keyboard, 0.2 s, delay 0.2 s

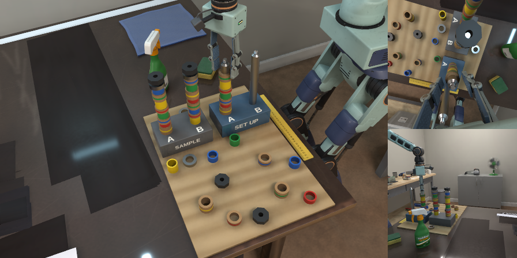R 42 589 774, 0 100 0, -77 0 64, 53. Camera 834, -6 74 68, 100 8 0

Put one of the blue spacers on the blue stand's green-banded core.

> a10 r30 s27
